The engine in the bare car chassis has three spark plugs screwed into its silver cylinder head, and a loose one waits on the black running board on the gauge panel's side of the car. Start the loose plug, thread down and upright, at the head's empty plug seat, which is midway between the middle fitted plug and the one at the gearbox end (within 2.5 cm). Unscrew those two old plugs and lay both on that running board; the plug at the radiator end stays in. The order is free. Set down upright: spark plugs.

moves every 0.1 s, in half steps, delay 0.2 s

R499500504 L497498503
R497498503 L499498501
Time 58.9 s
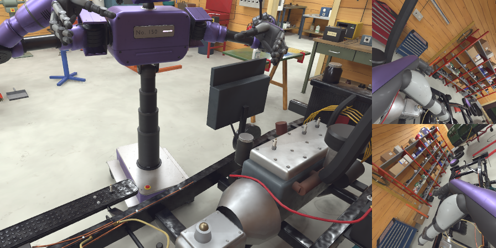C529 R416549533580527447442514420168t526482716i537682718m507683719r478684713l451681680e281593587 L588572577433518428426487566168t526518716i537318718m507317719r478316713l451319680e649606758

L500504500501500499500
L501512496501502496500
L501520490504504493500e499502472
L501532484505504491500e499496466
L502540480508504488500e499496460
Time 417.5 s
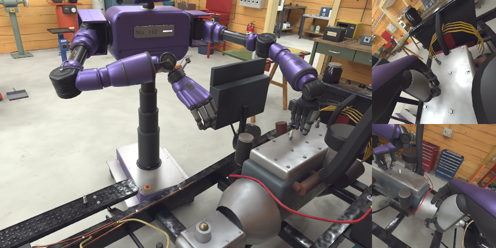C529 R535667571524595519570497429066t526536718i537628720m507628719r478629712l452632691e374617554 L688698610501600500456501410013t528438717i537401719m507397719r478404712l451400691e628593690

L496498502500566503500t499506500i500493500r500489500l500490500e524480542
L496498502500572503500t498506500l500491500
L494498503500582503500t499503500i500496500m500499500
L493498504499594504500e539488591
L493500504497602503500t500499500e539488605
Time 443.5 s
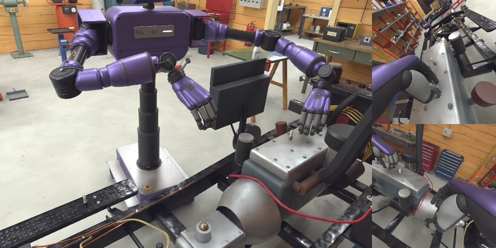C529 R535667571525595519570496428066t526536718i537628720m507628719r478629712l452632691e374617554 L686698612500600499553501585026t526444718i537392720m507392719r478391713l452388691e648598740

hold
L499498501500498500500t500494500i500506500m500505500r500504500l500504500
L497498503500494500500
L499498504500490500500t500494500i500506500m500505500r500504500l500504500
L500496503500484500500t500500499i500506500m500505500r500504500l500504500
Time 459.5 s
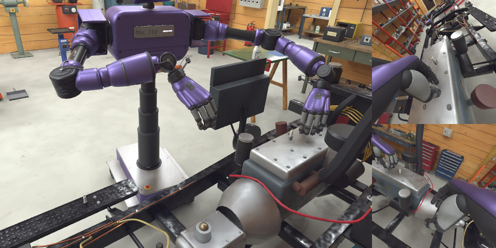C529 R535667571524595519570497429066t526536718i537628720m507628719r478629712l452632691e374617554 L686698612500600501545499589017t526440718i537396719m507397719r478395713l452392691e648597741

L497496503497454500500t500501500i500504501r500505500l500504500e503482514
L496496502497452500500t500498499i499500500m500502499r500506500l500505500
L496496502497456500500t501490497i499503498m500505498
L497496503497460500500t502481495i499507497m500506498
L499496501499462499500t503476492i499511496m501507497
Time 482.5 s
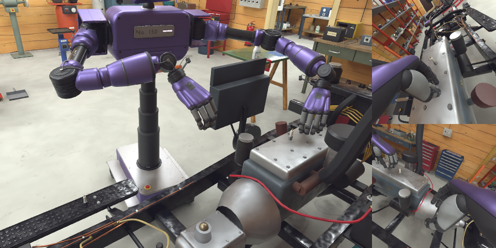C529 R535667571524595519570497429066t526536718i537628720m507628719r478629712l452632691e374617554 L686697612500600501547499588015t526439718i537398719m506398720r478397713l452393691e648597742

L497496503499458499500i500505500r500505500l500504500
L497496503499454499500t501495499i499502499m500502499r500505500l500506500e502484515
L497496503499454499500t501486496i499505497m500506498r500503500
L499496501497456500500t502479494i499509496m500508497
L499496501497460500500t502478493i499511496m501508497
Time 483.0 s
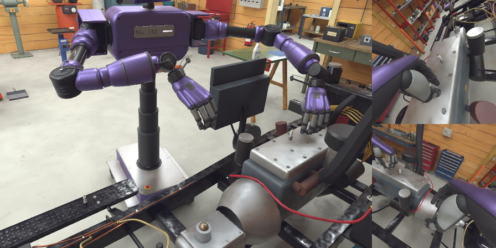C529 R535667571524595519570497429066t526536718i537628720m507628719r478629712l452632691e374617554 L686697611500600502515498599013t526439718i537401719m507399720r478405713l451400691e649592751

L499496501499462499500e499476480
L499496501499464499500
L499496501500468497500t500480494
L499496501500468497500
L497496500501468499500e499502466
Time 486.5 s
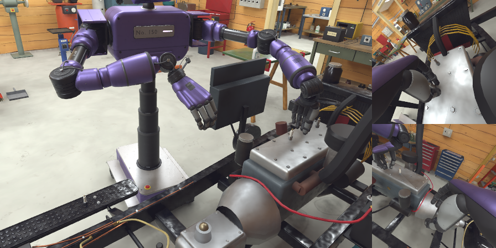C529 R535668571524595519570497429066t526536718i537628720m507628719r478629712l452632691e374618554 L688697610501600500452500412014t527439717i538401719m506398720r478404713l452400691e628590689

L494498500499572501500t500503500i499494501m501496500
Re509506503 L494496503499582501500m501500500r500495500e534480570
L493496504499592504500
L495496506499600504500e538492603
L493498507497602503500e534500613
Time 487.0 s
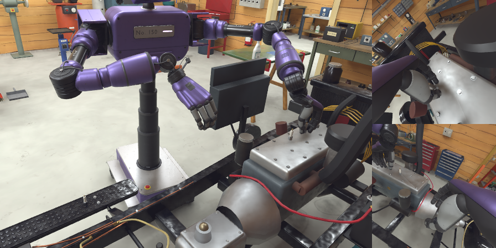C529 R535667571524595520570497429066t526536718i537628720m507628719r478629712l452632691e374618554 L688697610501600502406502465026t526444717i537393719m507392720r478391713l452388691e639580710

L495498506494596503500e526506604
L493500510496584504500e517512587
L497494506493574504500e511512565
L496494507494564503500
L497494506494556503500
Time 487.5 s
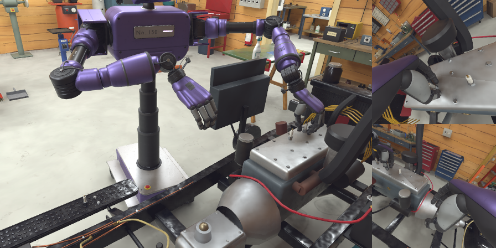C529 R535668571524595519570497429066t526536718i537628720m507628719r478629712l452632691e374618554 L686698610501600503419499558026t526444717i537393719m507392720r478391713l452388691e648577746

L497496506494550503500e505536518
L500496506494544503500
L502498507496540502500
L499496504496536502500
L499496504496534502500
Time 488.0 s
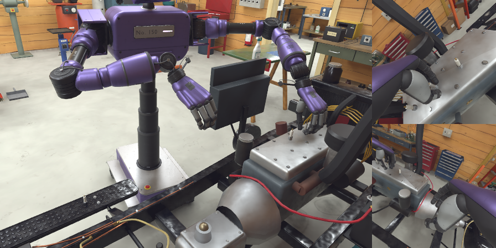C529 R535667571524595519570497429066t526536718i537628720m507628719r478629712l452632691e374618554 L686697611500600502456498590026t526444717i537393719m507392720r478391713l452388691e649582756

L502496504496532502500
L500498506496532502500
L499498504497534500500
L499498504499536501500
L499498501499538501500e498534443
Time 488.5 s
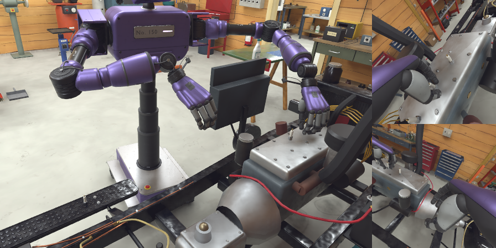C529 R535667571524595519570496428066t526536718i537628720m507628719r478629712l452632691e374618554 L686697611501600501485499599026t527444717i537393719m507392720r478391713l452388691e650586758

L500498503499540501500
L500498503500544503500
L499498504500550503500
L497500503500552503500
L497500503501542501500e483528392
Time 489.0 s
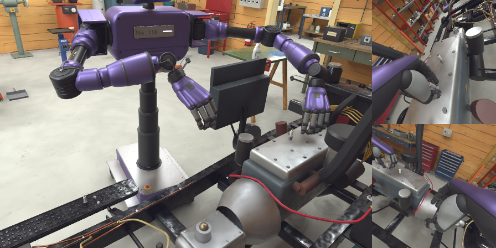C529 R535667571525595519570496428066t526536718i537628720m507628719r478629712l452632691e374618554 L686697612501600500526500596026t527444717i537393719m507392720r478391713l452388691e649593752

L497498503503528500500
L497496503503512500500
hold
hold
hold
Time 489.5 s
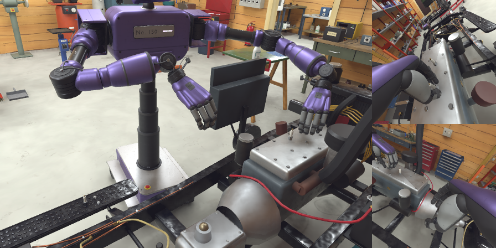C529 R535667571524595519570497429066t526536718i537628720m507628719r478629712l452632691e374618554 L686697612500600499553501585026t527444717i537393719m507392720r478391713l452388691e648598740

L496498502501494499500t500495500i500505500m500506499r500505500l500504500
L497496503501490499500
L499496504500486500500i500505500m500505500r500505500l500504500
L500494503497482500500t500496500i500505500m500500501r500505500l500504500
L499496501499470499500i500505500m500499500r500505500l500504500
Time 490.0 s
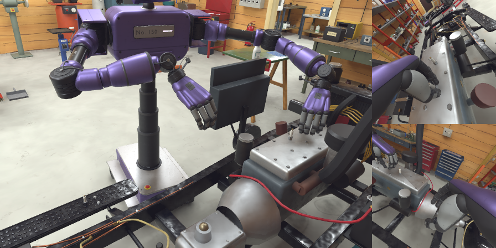C529 R535667571524595519570497429066t526536718i537628720m507628719r478629712l452632691e374618554 L686697612500600501548499588017t527440717i537397719m507397719r478396713l452392691e648597741

L497496500499460499500t500497501i500506500r500505500l500504500
L499496501497454500500t500497499i500502499m500503499r500505500l500506500e502484515
L497498503497452500500t501488496i499506497m500505498
L497496503497454500500t502480493i499509496m500507498
L499496501497460500500t502479493i499511496
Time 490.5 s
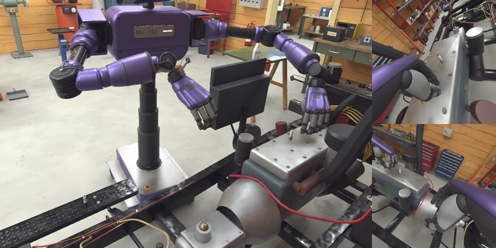C529 R535667571524595519570497429066t526536718i537628720m507628719r478629712l452632691e374618554 L686697612500600501515499599013t526438718i537401720m507397719r478403713l451399691e649593751

L497496500499464499500t502480493i499512496m500506498
L497494500500466497500r500501500l500501500
L497494500500466497500e500478467
L497496500499468499500m501506498
L497494500500468500500e497480456
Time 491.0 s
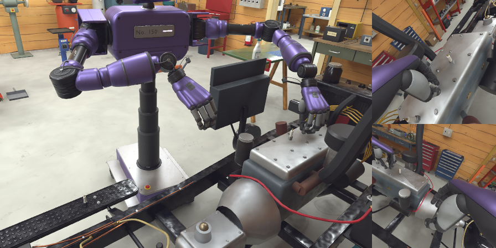C529 R535667571524595519570497429066t526536718i537628720m507628719r478629712l452632691e374618554 L686697611500600501477499597009t527436717i537401719m506399719r478405713l451401691e650586758

L499494501501466499500
L499496499503462500500
L499496499503458500500
L499496499503454500500e498514443
L499496499503448500500
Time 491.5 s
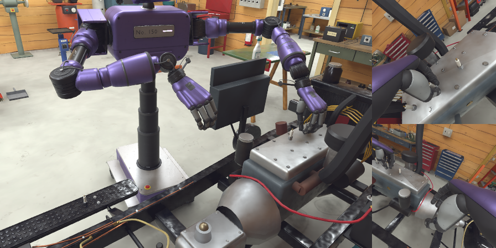C529 R535667571524595519570497429066t526536718i537628720m507628719r478629712l452632691e374618554 L686697611499600499444500583009t527436717i537402719m507399719r478405713l451402691e649580757

L499496499503440500500
L500496500504434498500
L501496499504424498500t500480494e483500375
L501496499506414500500
L504496498507404501500
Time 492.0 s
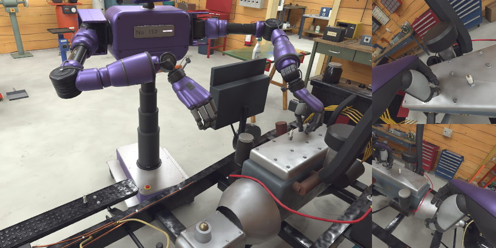C529 R535667571524595519570497428066t526536718i537628720m507628719r478629712l452632691e374618554 L686697610500600498405500532009t527436717i537402719m507399719r478405713l451402691e648581743

L503496500507400501500e451522326
L501496501506404500500
L501496501507412498500e435538335
L500496503508420500500e426538344
L500496503506428500500
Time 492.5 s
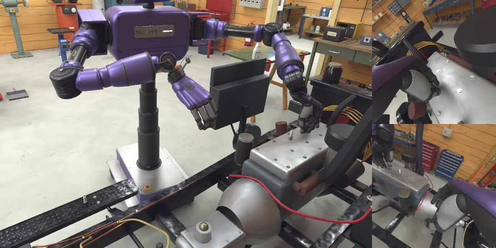C529 R535667571524595519570496428066t526536718i537628720m507628719r478629712l452632691e374618554 L688697610499600497417498445009t526437717i536403719m507399719r478405713l451402691e639585710

L499496504504436498500e423550371
L499494507503444500500
L497492509503454500500
L495488509501464499500
L493488510501478499500
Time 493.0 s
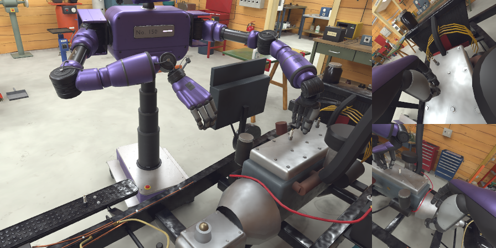C529 R535668571524595519570496428066t526536718i537628720m507628719r478629712l452632691e374618554 L688697610499600500462499407009t526436717i536403719m507398720r478405713l451402691e626593687

hold
hold
Lt502481494i499509497
L495492509500506500500t501491497i500504498m500503498
L493496507500514500500t499500500i500499500m500499500
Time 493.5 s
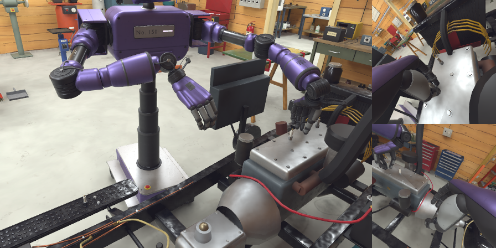C529 R535667571524595519570497429066t526536718i537628720m507628719r478629712l452632691e374618554 L688697610499600500472500404009t526436717i537403719m507399720r478405713l451402691e623595683

L495496506500524500500t500502500i500498500m500498500r500498500l500498500
L496496504500534500500t499503500i500497500m500497500r500496500l500496500
L496498502500548503500t500503500i500496500m500496500r500495500l500495500e510488515
L496500502500556503500t500506500i500493500m500495500r500489500l500489500
L496496502500564503500t500505500r500489500l500490500
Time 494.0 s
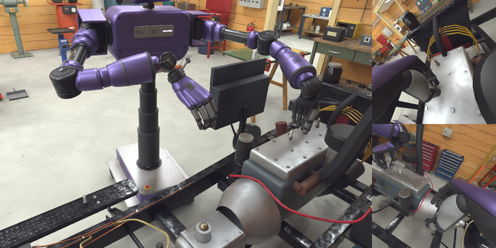C529 R535667571524595519570497429066t526536718i537628720m507628719r478629712l452632691e374618554 L688697610501600500447501415017t526440718i537399719m507395719r478402713l452398691e630589693

L494496503500572503500t500503500r500492500
L493498504499580504500i500498501e534480572
L493498504499592504500e536482588
L493496504497600503500i500499500e536488602
L493498507497602503500m500501500e534502611
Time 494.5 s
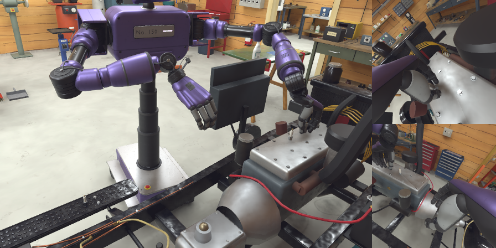C529 R535668571524595520570497429066t526536718i537628720m507628719r478629712l452632691e374618554 L688697610501600501406501465026t526445718i537393720m507392720r478391713l451388691e639582711

L495498509496596504500e526510604
L496494507496584504500e517514584
L495498509496574504500e511518559
L496496504493564504500e507518542
L500494506493554504500
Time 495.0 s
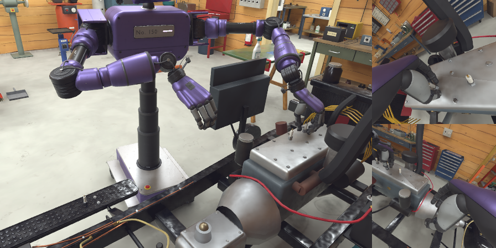C529 R535667571524595519570497429066t526536718i537628720m507628719r478629712l452632691e374618554 L686697610501600504415499552026t526445718i537392719m507392720r478391713l451388691e648579742

L500496508493548502500
L500498506494544500500
L502496504496540502500e499512486
L502496504496536502500
L502496507496534502500
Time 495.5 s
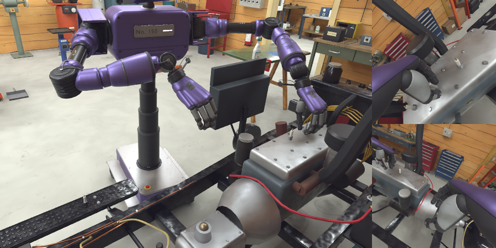C529 R535667571525595519570496428066t526536718i537628720m507628719r478629712l452632691e374618554 L686697611500600502455498589026t526445718i537392719m507392720r478391713l451388691e649581756

L500494506497532503500
L502496504499532501500
L500498503499532501500
L500498503499534501500e498530455
L500498503499538501500
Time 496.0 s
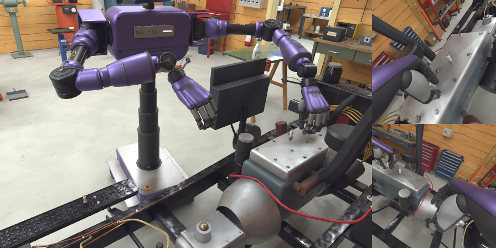C529 R535667571524595519570496428066t526536718i537628720m507628719r478629712l452632691e374618554 L686697611501600501484499599026t526445718i537392719m507392720r478391713l451388691e649585758

L500496503499542501500
L499500504499544501500
L499500504500550503500
L499500504500552503500
L497498503501542501500e485528393
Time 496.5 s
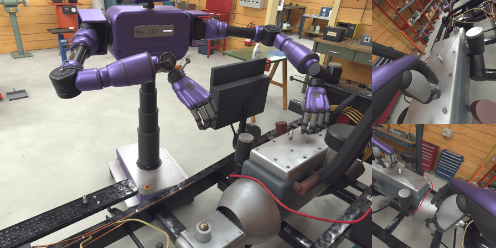C529 R535667571525595519570496428066t526536718i537628720m507628719r478629712l452632691e374618554 L687697612501600500531500595026t526445718i537392719m507392720r478391713l451388691e649594750

L497500503503528500500
L497496500503514500500
hold
hold
hold
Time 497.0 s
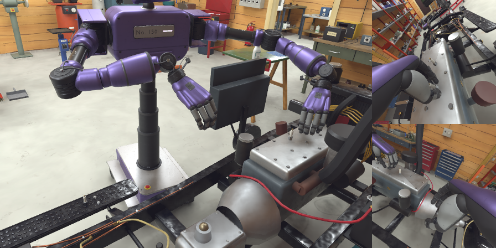C529 R535667571524595519570497429066t526536718i537628720m507628719r478629712l452632691e374618554 L686697612500600499553501585026t526445718i537392719m507392720r478391713l451388691e648597740

L497496503500494500500t500495500i500504500m500506500r500505500l500504500
L497496503500490500500
L499498504500486500500t500495500i500505500m500506500r500505500l500505500
L500498503500480500500t500496500i500505500m500506500r500505500l500504500
L499498501500470500500t500496500i500505500m500501499r500505500l500504500
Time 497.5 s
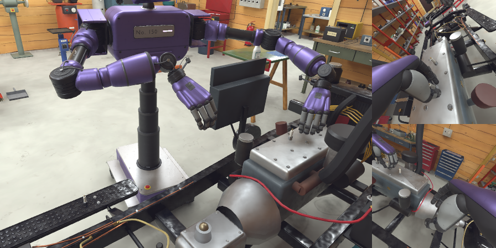C529 R535667571524595519570497429066t526536718i537628720m507628719r478629712l452632691e374618554 L686697612500600500547500588017t526440718i537396719m507398720r478396713l451392691e648596742

L497496503499460499500t500501500i500505500r500505500l501504500
L497496503499454499500i500505500r500505500l501505500e502484518
L497496503496452499500t501494498i500502499m501504499r500505500l500506500
L499496501496456499500t501485496i499506497m501506498
L499496501497460500500t502477493i499509496m501508498e500478489
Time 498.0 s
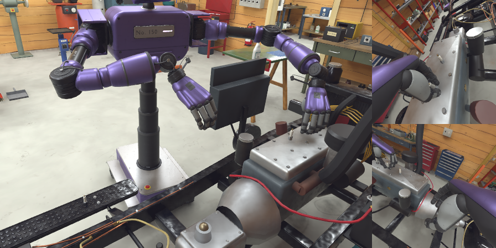C529 R535667571524595519570497429066t526536718i537628720m507628719r478629712l452632691e374618554 L686697611500600502515498599014t526440718i537401720m506398719r478403713l452399691e649592751

L499494501499462499500t502477493i499511496
L499494501499464499500m500508497
L497496500499468499500t501479493
L497496500501468499500
L497496500501468499500
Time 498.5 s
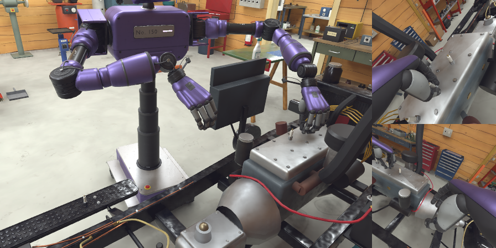C529 R535667571524595520570497429066t526536718i537628720m507628719r478629712l452632691e374618554 L686697611499600500474500596009t528436717i537402719m506400719r478406713l452402691e649583758

Re507504501 L497496500501466499500e500506462
L497496500501464499500
L497496500501460499500
L499496499503454500500
L500498500503448500500t499481493
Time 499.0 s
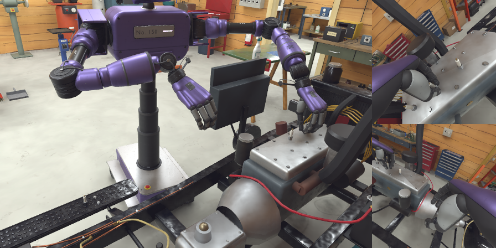C529 R535667571524595519570497429066t526536718i537628720m507628719r478629712l452632691e374617554 L686697611500600499441500581009t528435717i537401719m506400719r478406713l452402691e649581757

L499500499503442500500e493498411
L500500500503434500500
L501498499504422498500
L501498499506412500500e473502350
L501500499507406498500
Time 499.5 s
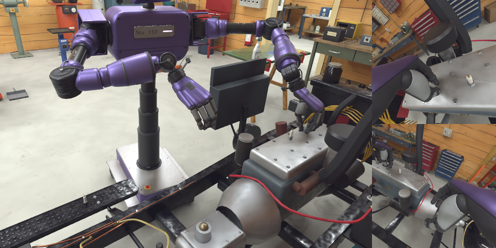C529 R535667571524595519570497428066t526536718i537628720m507628719r478629712l452632691e374618554 L686697610499600498408500540008t527435717i537402719m506400720r478406713l452402691e649580747

L501500499508402500500t499481494m501509496e450520319
L503498500508404500500
L501498501507410501500e435540335
L500498503506420500500
L499498504506428500500e425548357
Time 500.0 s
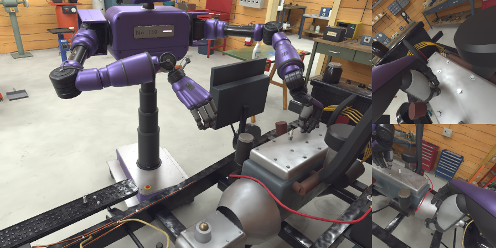C529 R535668571525595519570496428066t526536718i537628720m507628719r478629712l452632691e374618554 L688697610499600498417498445008t527436717i537403719m506400720r478406713l452402691e639583710

L496500504506436500500
L496498504504444498500i499507498
L495496509504454498500
L493494510504466498500
L493492507501480499500t499481494i499508497m502511495
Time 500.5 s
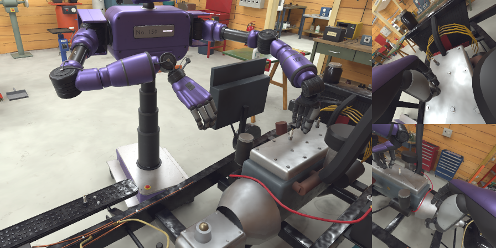C529 R535668571524595519570497428066t526536718i537628720m507628719r478629712l452632691e374617554 L688696610499600499459499409008t527435717i537403719m506399720r478406713l452402691e628590690

hold
L496498507500500497500
Lt499484495i500506498m501510496
Lt498488496i500504498m501509496
hold
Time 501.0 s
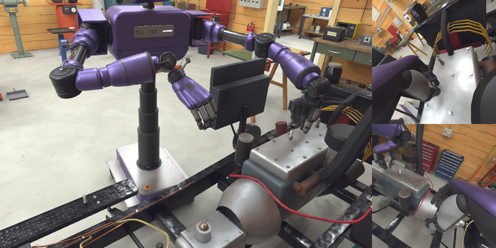C529 R535667571524595519570497429066t526536718i537628720m507628719r478629712l452632691e374617554 L688696610499600500472500404009t526436717i537403719m507399720r478406713l452402691e623594683

L496494507i499504499
L496482507t498490497i499503499m500508496
L497464506t498491497
L497446506
L496434507t498490497m501509496e466492457
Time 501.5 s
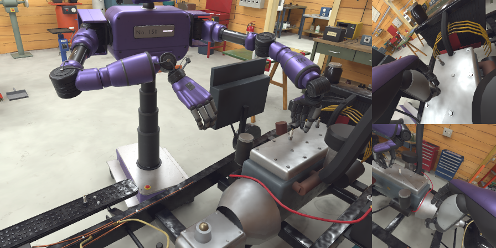C529 R535667571524595519570497429066t526536718i537628720m507628719r478629712l452632691e374617554 L688692610500600500471500404009t526436717i537402719m506399720r478406713l452402691e624592684

L493422504500502500500t498491498i500502500e469480457
L490416502500506500500t498490497e473478464
L472428495501516501500t498489497i500503499e481478477
L454454493503526500500e488482489
L442480489503532497500e494490495
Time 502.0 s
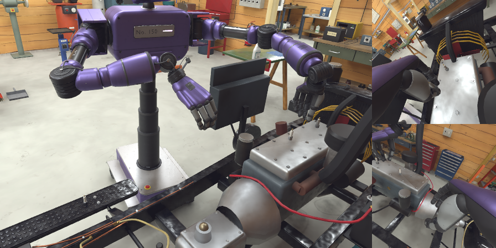C529 R535667571524595519570497429066t526536718i537628720m507628719r478629712l452632691e374617554 L686673610500600500466500406009t526436717i537403719m506399720r478406713l452402691e627579689

L441494487503534500500e491494489
L439498487504536501500
L439498489504536501500
L437500488503534503500
L439498489503532503500
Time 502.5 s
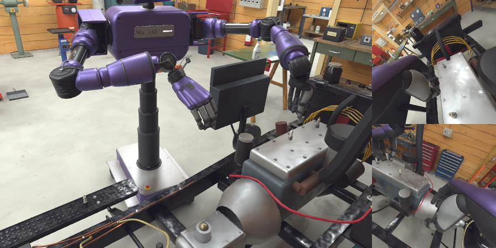C529 R535667571524595519570497429066t526536718i537628720m507628719r478629712l452632691e374617554 L672670606504600501439503421009t526436717i537403719m506399720r478406713l452402691e631572697

L439498489501534501500e491498483
L437498488501534501500e489496482
L437498488501534501500e491500483
L440498488501534501500e491500483
L440500491501534501500
